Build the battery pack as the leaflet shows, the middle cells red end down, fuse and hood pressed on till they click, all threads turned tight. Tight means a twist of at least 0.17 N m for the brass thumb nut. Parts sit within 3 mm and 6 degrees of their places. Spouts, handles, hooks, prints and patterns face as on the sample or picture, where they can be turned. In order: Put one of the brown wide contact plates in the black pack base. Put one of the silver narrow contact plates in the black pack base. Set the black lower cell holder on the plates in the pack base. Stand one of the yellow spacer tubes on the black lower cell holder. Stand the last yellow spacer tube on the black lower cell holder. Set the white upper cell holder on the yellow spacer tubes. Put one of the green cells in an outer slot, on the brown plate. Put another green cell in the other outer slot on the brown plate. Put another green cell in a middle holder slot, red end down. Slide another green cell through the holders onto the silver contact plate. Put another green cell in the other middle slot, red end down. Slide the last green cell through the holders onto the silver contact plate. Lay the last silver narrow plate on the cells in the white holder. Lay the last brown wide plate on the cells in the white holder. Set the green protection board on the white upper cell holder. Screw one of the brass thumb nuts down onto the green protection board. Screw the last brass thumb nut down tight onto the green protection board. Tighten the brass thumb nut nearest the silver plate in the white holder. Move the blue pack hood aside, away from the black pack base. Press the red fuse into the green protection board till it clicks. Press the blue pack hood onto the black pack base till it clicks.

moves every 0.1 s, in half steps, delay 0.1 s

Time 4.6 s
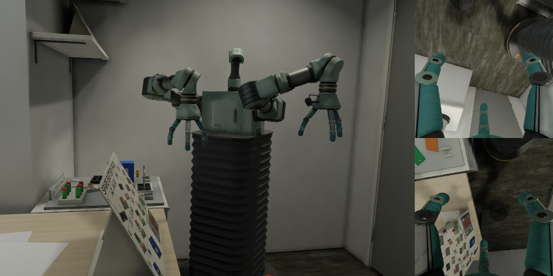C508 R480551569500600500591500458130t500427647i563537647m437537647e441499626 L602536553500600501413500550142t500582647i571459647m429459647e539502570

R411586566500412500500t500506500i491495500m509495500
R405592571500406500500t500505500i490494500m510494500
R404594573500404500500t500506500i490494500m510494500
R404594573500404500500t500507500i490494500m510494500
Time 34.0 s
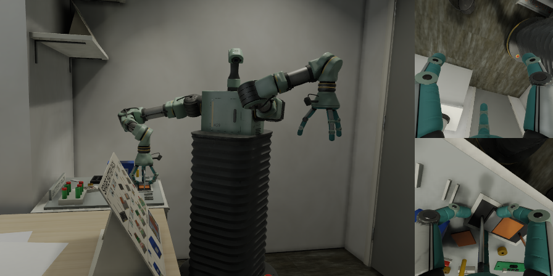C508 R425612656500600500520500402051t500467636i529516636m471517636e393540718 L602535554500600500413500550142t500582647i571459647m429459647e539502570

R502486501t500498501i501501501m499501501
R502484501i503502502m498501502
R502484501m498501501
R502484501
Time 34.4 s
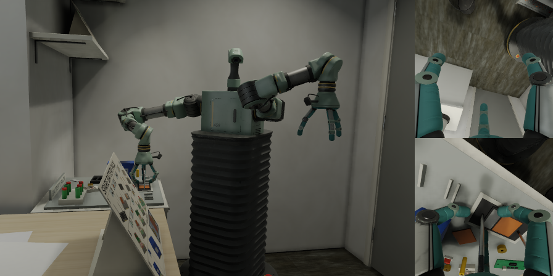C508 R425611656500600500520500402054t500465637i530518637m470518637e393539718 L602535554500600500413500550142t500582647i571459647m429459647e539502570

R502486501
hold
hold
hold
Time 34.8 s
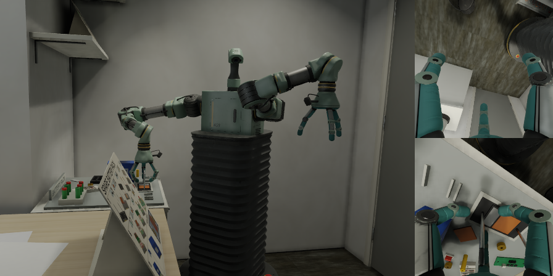C508 R425609656500600500520500402056t500465637i531518638m469518638e393538718 L602535554500600500413500550142t500582647i571459647m429459647e539502570

R503496500
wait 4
R502472501
R502444501
R502404501
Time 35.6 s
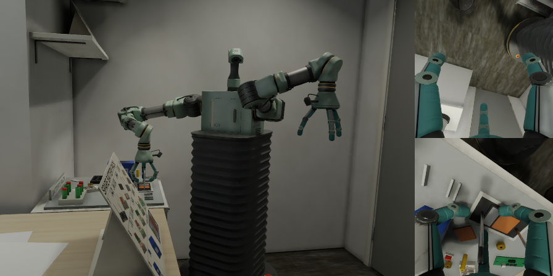C508 R425608656500600500520500402056t500465637i531518638m469518638e393538718 L602535554500600500413500550142t500582647i571459647m429459647e539502570

R500380503t500498503i503502504m497502504
R495378504500496500500t500489510i510506509m490506509
R482392507502486501500t500485509i512507508m487507508
R456424512502464501500
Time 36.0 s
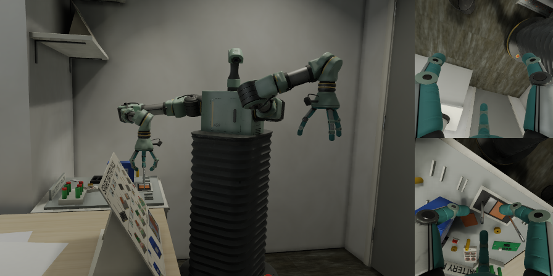C508 R425592656500600500520500402065t500461641i536521642m465521642e392532718 L602535554500600500413500550142t500582647i571459647m429459647e539502570

R426452520502442501500t500495501
R395474527500418500500t500498500
R373488533500402500500
R362492535500392500500t500499500
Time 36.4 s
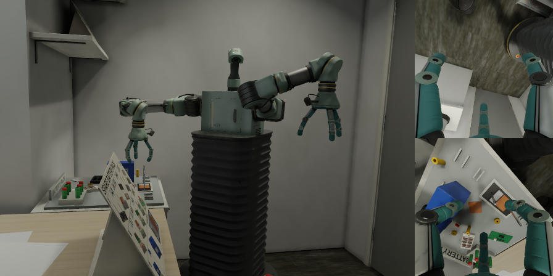C508 R415583658500600500544500410086t500450647i544526647m456525646e392525725 L602535554500600500413500550142t500582647i571459647m429459647e539502570

R357494535500388500500
R357494535500388500500
R359494535499388502500
R369496532499394502500
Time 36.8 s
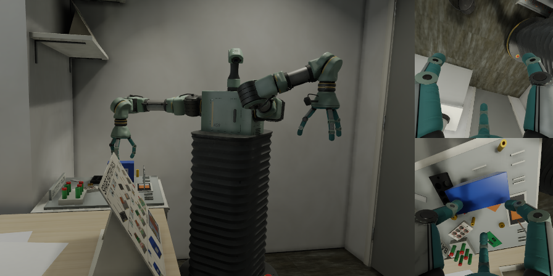C508 R393582664501600500586499450086t500449647i544526647m455525646e395522734 L602535554500600500413500550142t500582647i571459647m429459647e539502570

R382500532500404503500
R408520524500424503500
R435544517500446503500
R466574509499468502500
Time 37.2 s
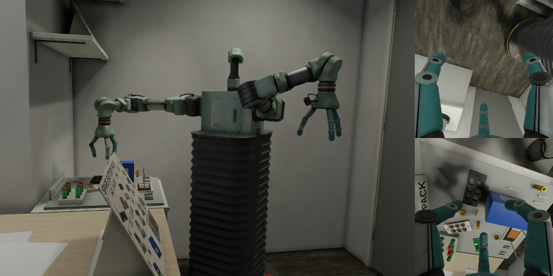C508 R373582669501600500600499501086t500449647i544526647m455525646e395522736 L601535554500600500413500550142t500582647i571459647m429459647e539502570

R484596505
R498596503
R502582501
R503556500
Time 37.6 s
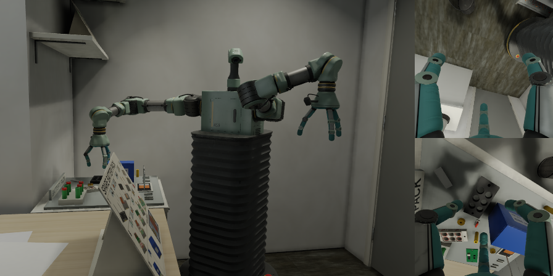C508 R368596670500600500599500515086t500449647i544526647m455525646e395525734 L601535554500600500413500550142t500582647i571459647m429459647e539502570

R503534500
R503518502
R503508502
hold
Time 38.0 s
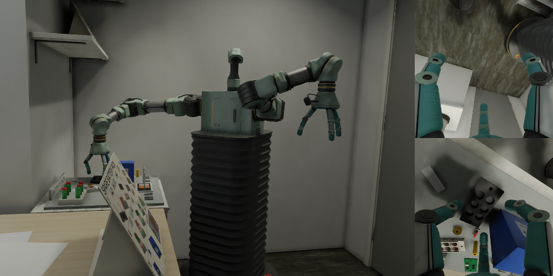C508 R368604670500600500599500515086t500449647i544526647m455525646e395527733 L601535554500600500413500550142t500582647i571459647m429459647e539502570

hold
hold
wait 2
R502514501
R502530501
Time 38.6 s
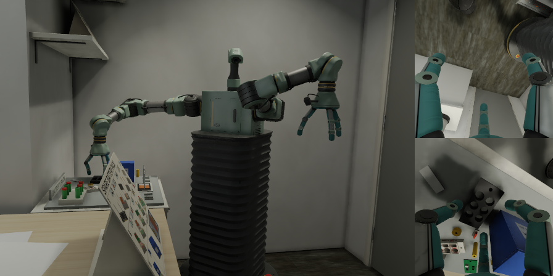C508 R368605670500600500599500515086t500449647i544526647m455525646e395527733 L601535554500600500413500550142t500582647i571459647m429459647e539502570

R502540501
R503536500t500504500i497498500m504498500e494508481
R503524500t500512494i490494494m511494494
Rt500505500i494497500m506497500
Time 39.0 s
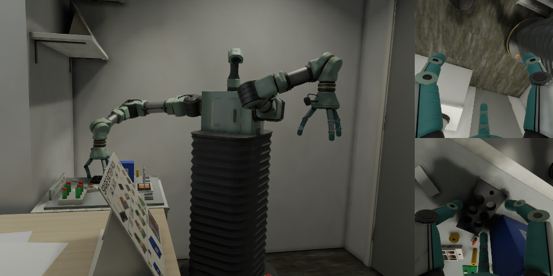C508 R368610670500600500599500515085t500450647i544525647m456525647e395528732 L601535554500600500413500550142t500582647i571459647m429459647e539502570

R502504501i499499501
R502502501t500504501i497497500m503497500
Rt500513497i488492496m512492496
Rt500519494i480488492m520488492
